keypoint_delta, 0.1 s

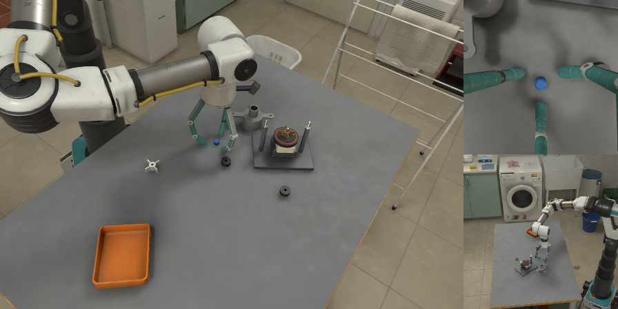R 6 694 632, 0 100 0, -38 0 -92, 49, tips 0 -30 199, 27 16 199, -27 16 199. Base. Camera 706, 5 76 65, 100 -7 0

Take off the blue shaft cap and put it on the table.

R500501500491499479509499522t500509498i488494497m511493497 B500500500
